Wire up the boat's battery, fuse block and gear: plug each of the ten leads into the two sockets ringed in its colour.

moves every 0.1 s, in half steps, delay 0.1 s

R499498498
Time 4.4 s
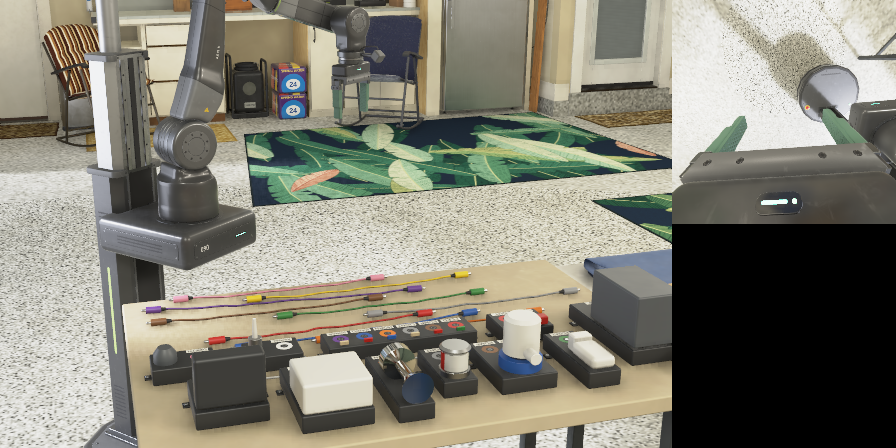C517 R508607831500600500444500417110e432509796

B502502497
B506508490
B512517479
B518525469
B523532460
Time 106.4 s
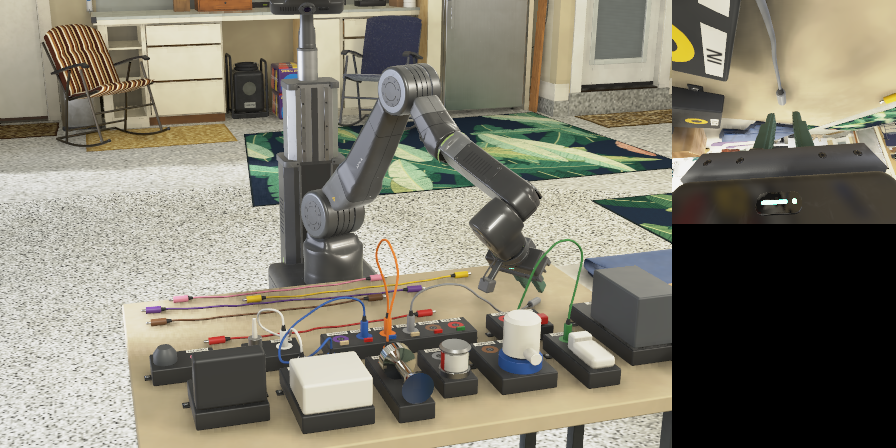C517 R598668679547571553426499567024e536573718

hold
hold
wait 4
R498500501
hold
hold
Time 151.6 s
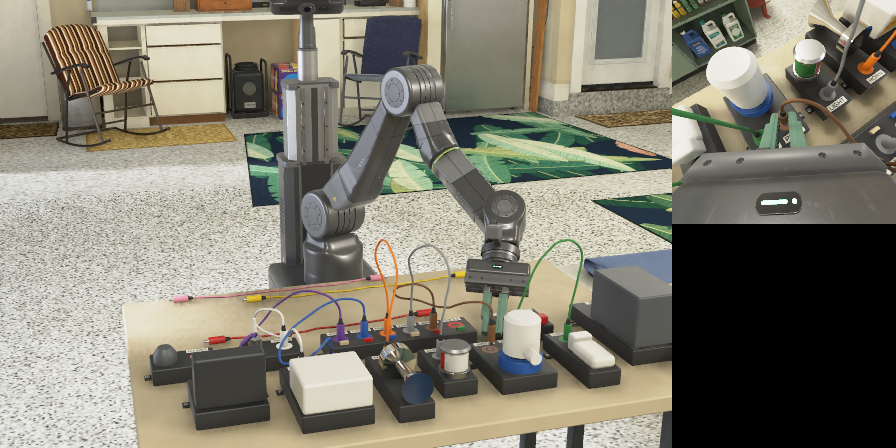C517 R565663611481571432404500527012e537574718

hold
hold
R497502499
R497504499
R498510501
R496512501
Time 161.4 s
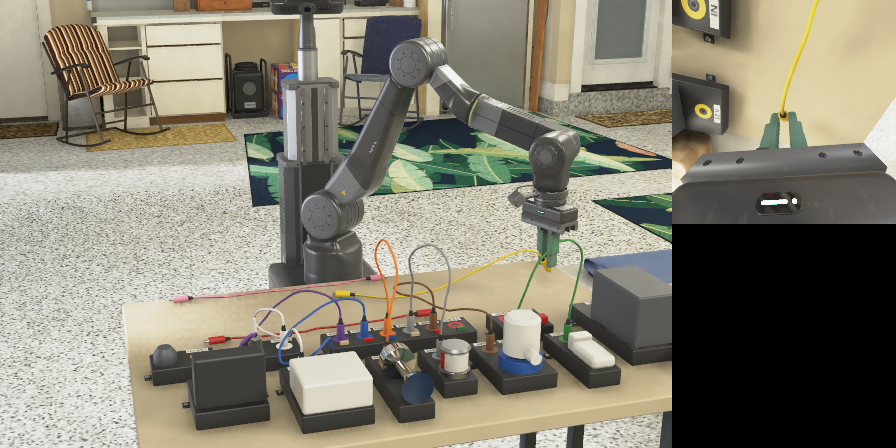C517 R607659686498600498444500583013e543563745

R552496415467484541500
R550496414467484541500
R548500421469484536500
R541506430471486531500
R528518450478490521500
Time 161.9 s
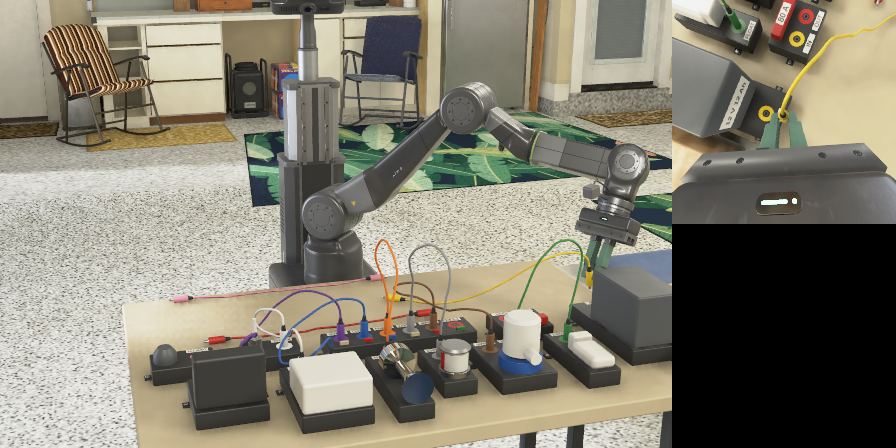C517 R623659663465588468432500574013e569587737

R514530471488494513500
R501520487494496507500
R497506497
hold
hold
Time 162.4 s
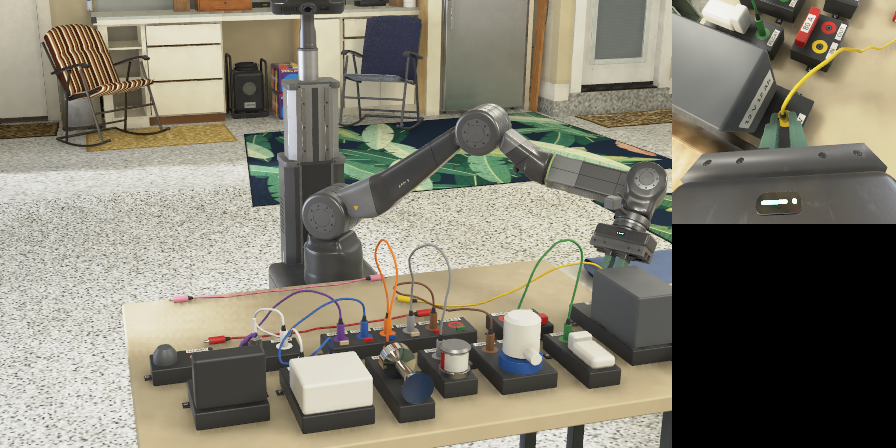C517 R626663657458581458429500571013e577598734

hold
hold
hold
R496496501
hold
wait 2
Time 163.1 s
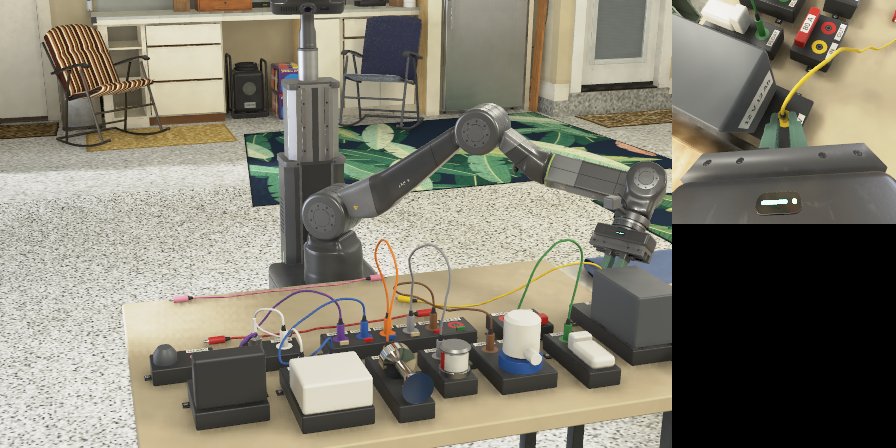C517 R626663657459581459429500571013e577598734

R496500501
R496504500
R496510500
R496514501
R498516501
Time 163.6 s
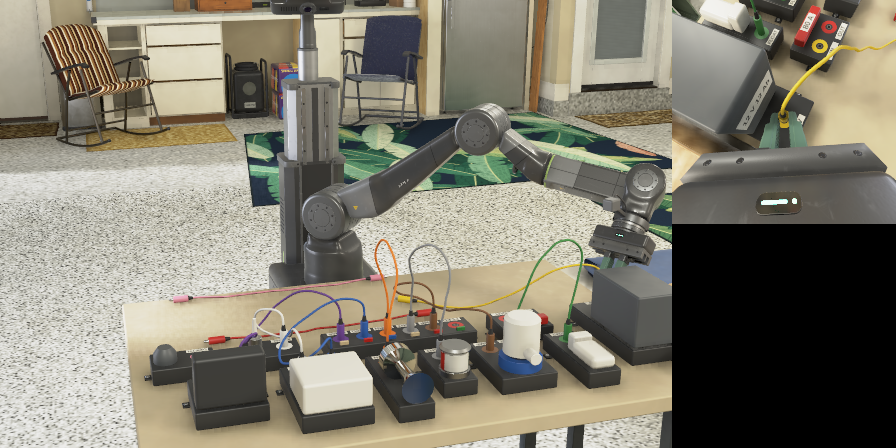C517 R625665657458581459429500571013e577598734

R498520501
R496526501
R496528501
R496524501
R496522501
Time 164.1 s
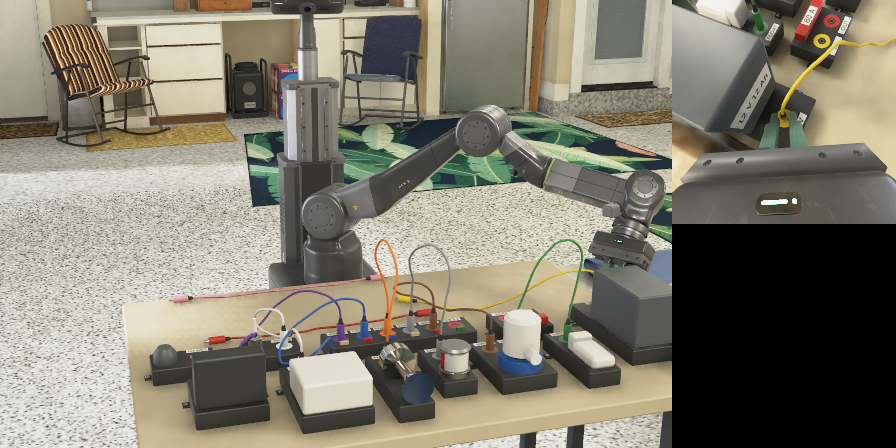C517 R625667657458580457429501571013e578599734

hold
hold
R496510501
R496498501504500499512
R496496501
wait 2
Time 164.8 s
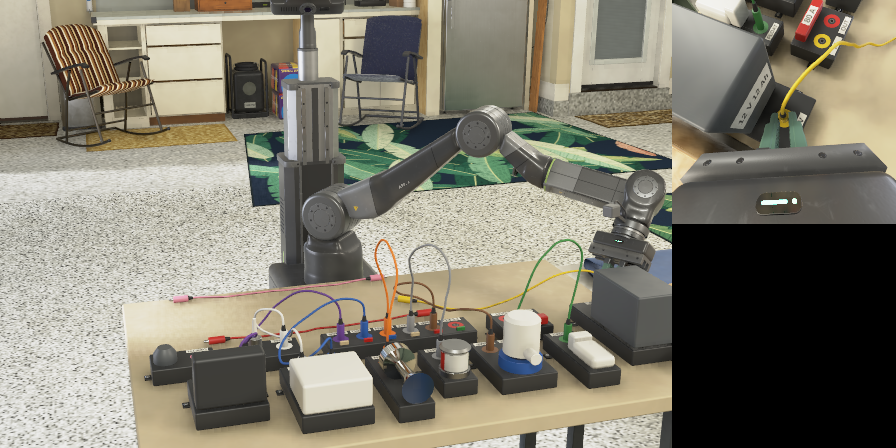C517 R625667657458581458429500570018e577599734

hold
hold
R509476512503496497500
R515454526506488493500
R495448543515474488500
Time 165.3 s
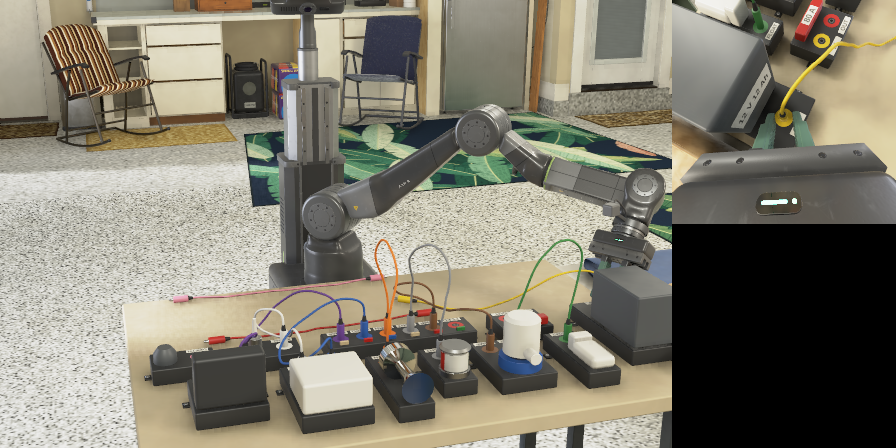C517 R626666658460582459428500570025e577598734

R468460554523464482500
R441472558529456480500
R427486559532452483500
R419496556535450484500
R416500555536450488500
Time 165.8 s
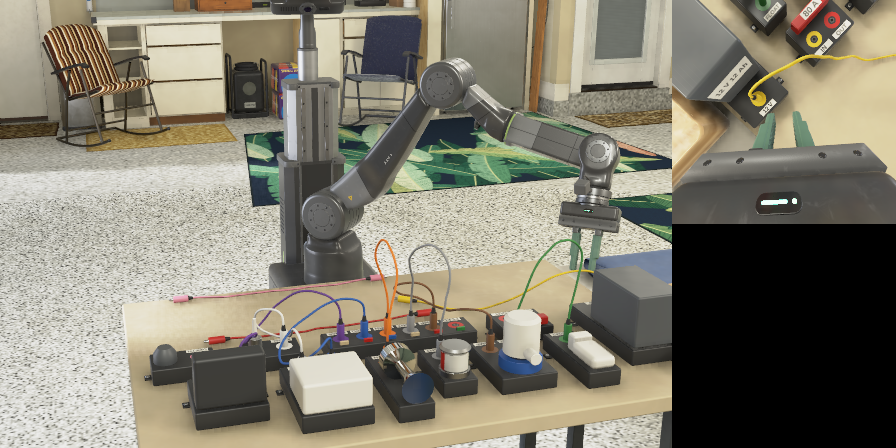C517 R616657672486594469409500540025e556572743

R415502551538450492500
R414504549540450497500
R412504544539450502500
R408504539540450503500
R405504531540450508500
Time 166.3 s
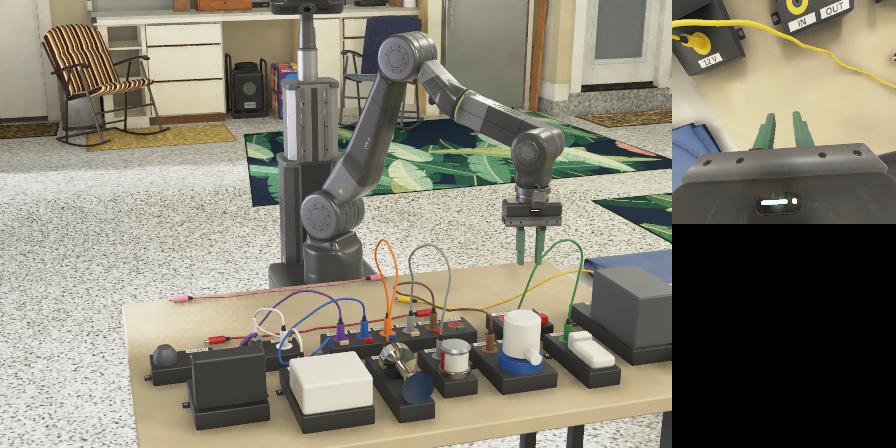C517 R590658686499600505401500488025e534559745

R403506526537450511500
R402506518536448516500
R400506509536448520500
R400506499533450524500
R399506489530450527500
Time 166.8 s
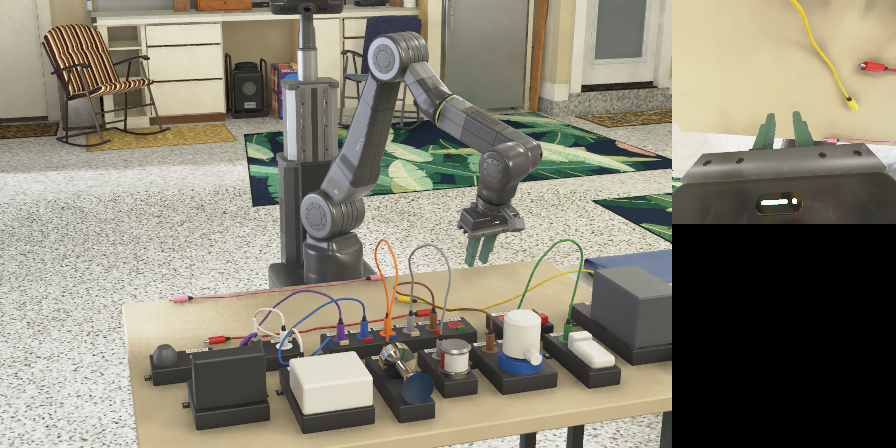C517 R567659691481593531415501447025e532560740

R399508480529448529500
R402510476525448531500
R411512475521452532500
R420516478516458530500
R441526482510468524500
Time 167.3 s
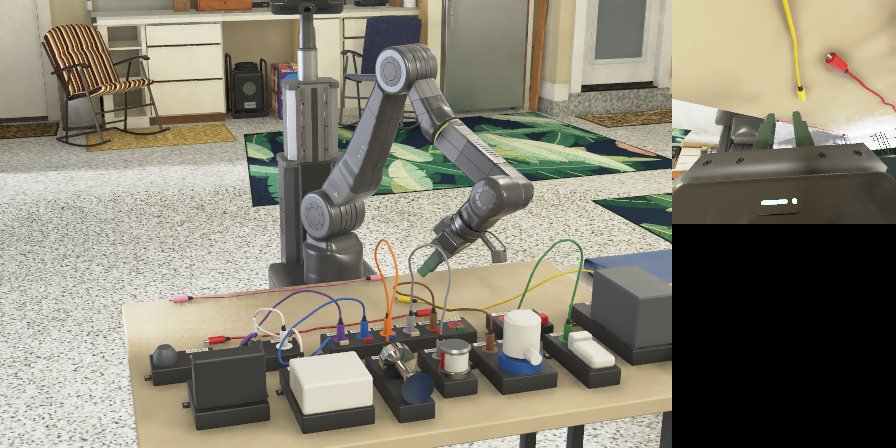C517 R541662686443574535448501415025e536566731

R466532490504480516500
R485522495501490508500
hold
R498500501
hold
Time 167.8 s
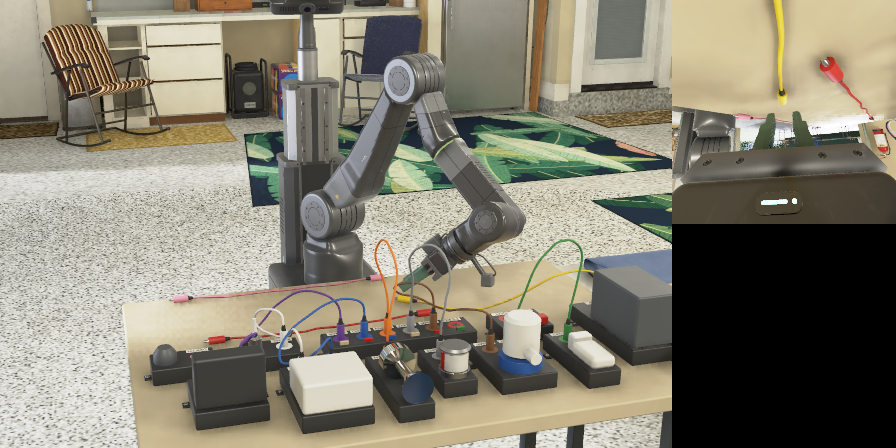C517 R532668684429565528463500407025e539569727

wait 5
R500500500
hold
hold
hold
R499516503
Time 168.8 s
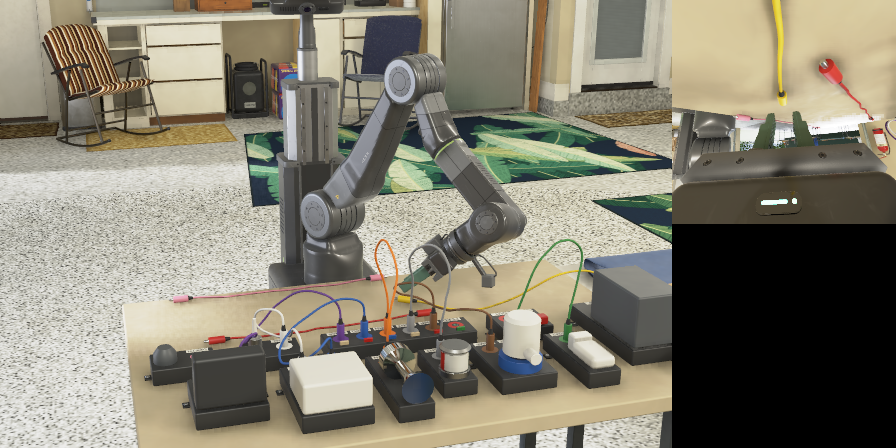C517 R532668683429565528463500407025e540569727

R498532501501500502500
R498532501
R498522501
R499512503
hold
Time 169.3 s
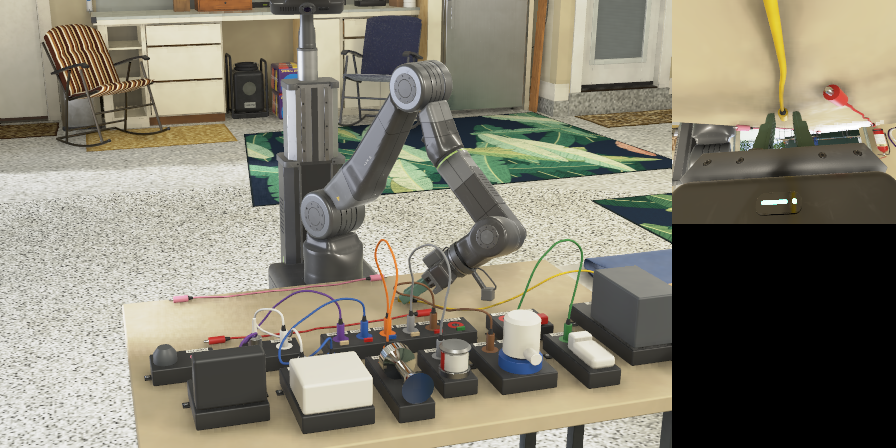C517 R532675683429564528463500407025e542573724

hold
R498498501500500500476
hold
hold
hold
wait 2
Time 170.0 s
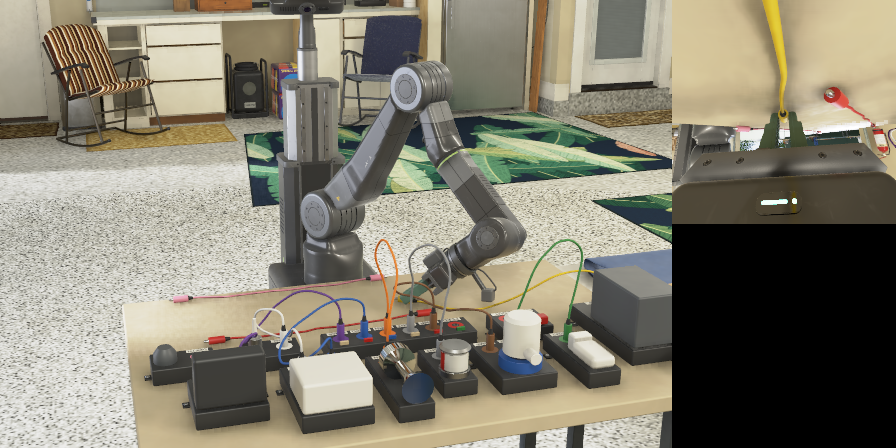C517 R532675683429564528463500407013e543573724

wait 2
R504474499498500494500
R514450492494502485500
R534450478487502468500
R554464463482502454500
R570472453476502445500
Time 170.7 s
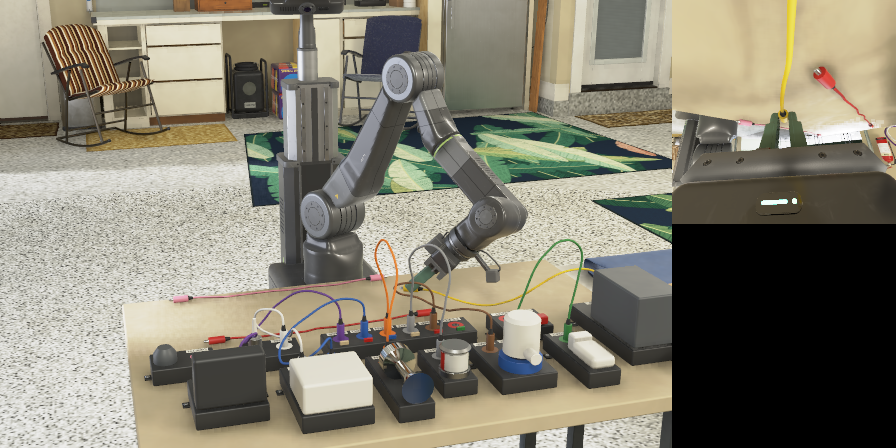C517 R537668681438574526462500407013e537567729

R576476448475502441500
R578480448474502439500
R580484447473502438500
R581486449473502438500
R581486449474502439500
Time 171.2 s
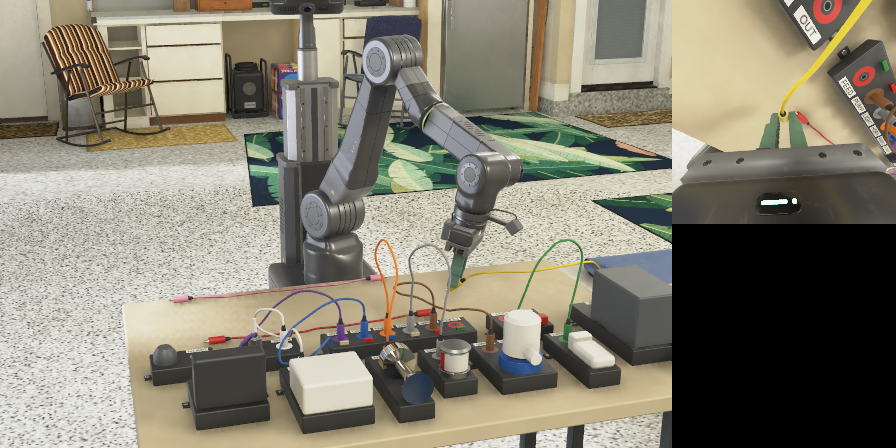C517 R558662667487599506461500408013e528560736

R582488446472502440500
R580492447472502440500
R575494451475502441500
R567498456478502449500
R548514468483502462500
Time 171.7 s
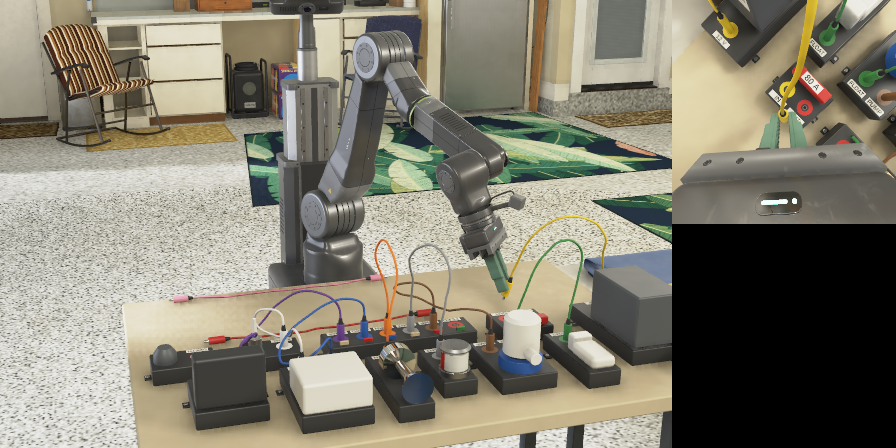C517 R580659652541589482459500409013e523559736

R529528482489502477500
R512522493493502488500
hold
R497500503
hold
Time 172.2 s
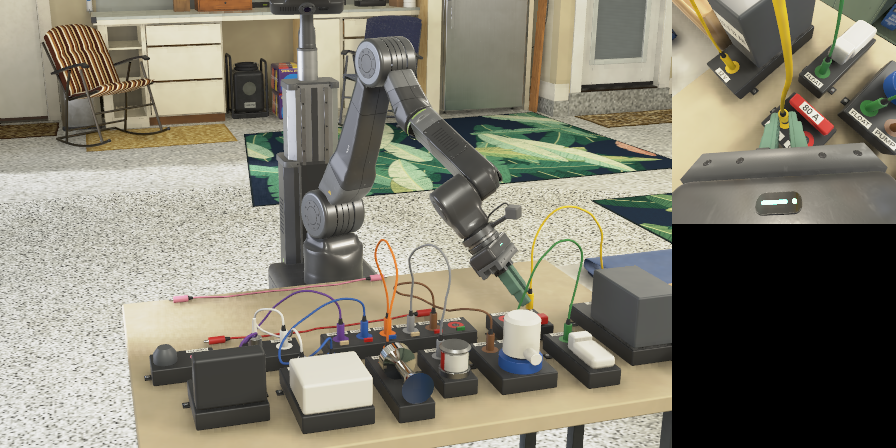C517 R588663647558577473458500409013e524561732

hold
hold
hold
hold
hold
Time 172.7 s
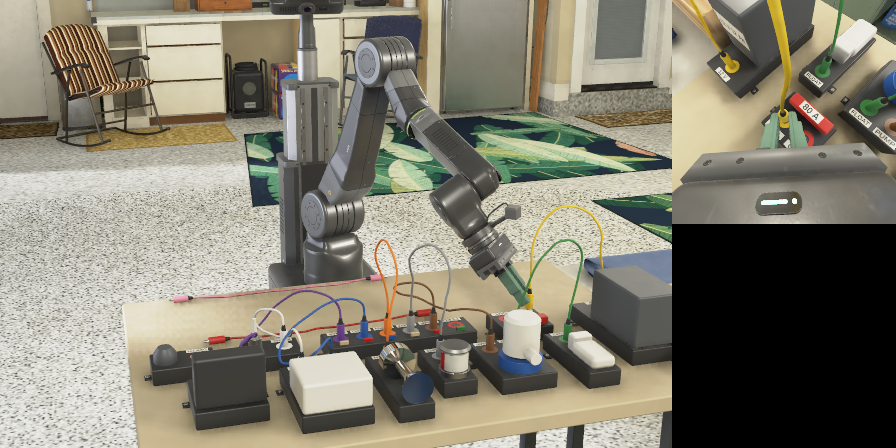C517 R588663647558577473458500409013e524561732

hold
R500500500
R502504499
R500510500
R498514501
R498516501
R499520503
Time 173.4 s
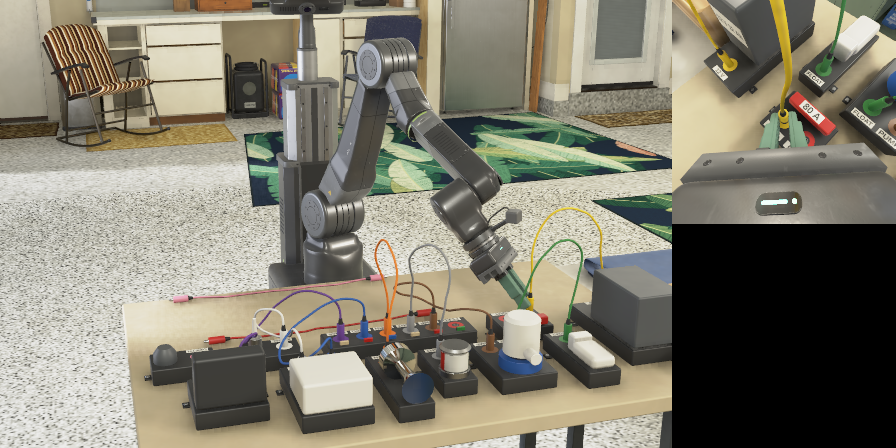C517 R588665647558577473458500409013e525562730

R498524501
R498526501
R498522501
hold
hold
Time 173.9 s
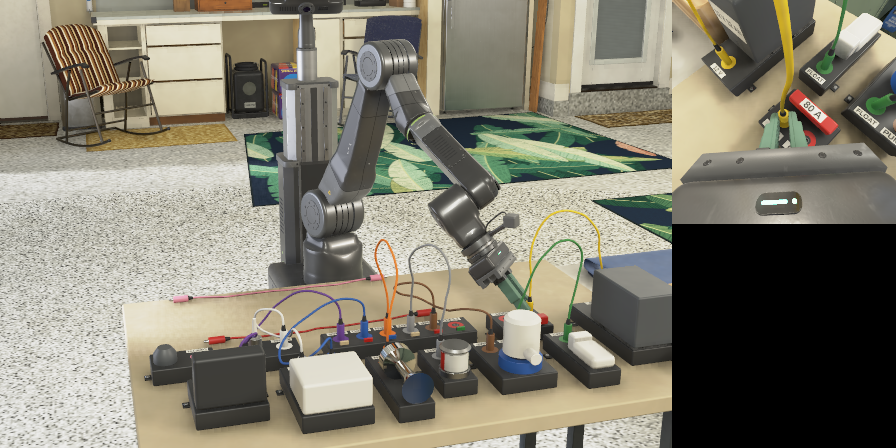C517 R588667647559575472458500409013e525562729

R499510503
R499500503504500505511
R499496503
hold
hold
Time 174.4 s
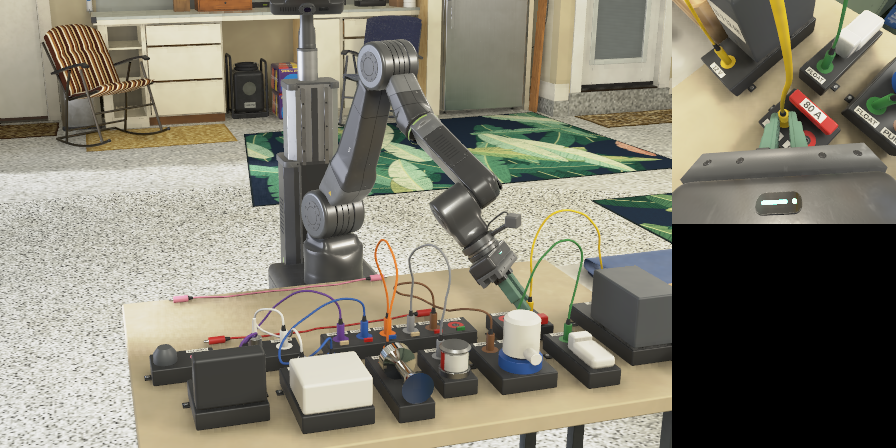C517 R588667647558577473458500409019e525562730

hold
R498498501
hold
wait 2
R486480508501506504500
R471464514504516509500
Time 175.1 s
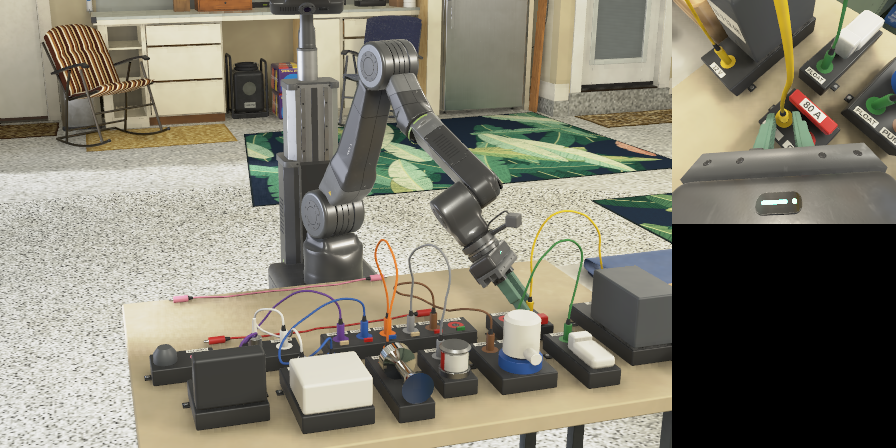C517 R588667647558577473458500409024e525562730

R468464517511530517500
R471474514518542523500
R470482512522550528500
R465486514524554529500
R461490515529556525500
